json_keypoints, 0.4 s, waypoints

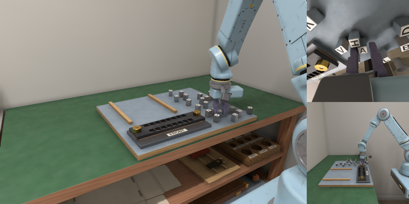R 465 -153 46, 0 0 -100, -38 -93 0, 20. Camera -37 391 363, 81 -46 -37, -50 -87 0
{"arm": {"points": [464.2, -153.1, 165.7, 472.3, -134.7, 45.7, 456.9, -172.2, 45.8]}}

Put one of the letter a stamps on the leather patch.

{"arm": {"points": [464.4, -153.0, 165.9, 470.6, -139.3, 45.9, 459.1, -167.4, 45.9]}}
